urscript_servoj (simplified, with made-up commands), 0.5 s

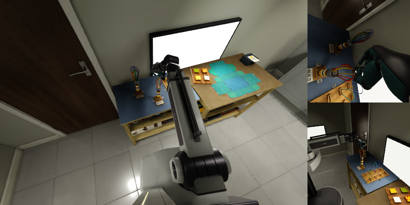R joints -3 96 28 21 -62 -65, 652 89 283, 26 -20 -94, 55 84 -3, 0, tips 15 36 99, 19 62 105, 6 36 86, -8 31 78, -18 32 70. Torso joints 705. Base. Camera 21 165 892, 55 -4 -84, -8 -100 0
servoj([-0.0548, 1.6774, 0.028, 0.3620, -1.0859, -1.1276])
rq_move(255)
set_thumb([0.015, 0.036, 0.099])
set_index([0.019, 0.062, 0.105])
set_middle([0.006, 0.036, 0.086])
set_ring([-0.008, 0.031, 0.078])
set_little([-0.018, 0.032, 0.070])
set_torso([0.705])
set_base([0.000, 0.000, 0.0000])

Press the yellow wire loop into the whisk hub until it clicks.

servoj([-0.0506, 1.6957, 0.026, 0.3652, -1.1006, -1.1274])
rq_move(188)
set_thumb([0.025, 0.013, 0.109])
set_index([0.018, 0.070, 0.106])
set_middle([0.006, 0.037, 0.087])
set_little([-0.018, 0.033, 0.071])
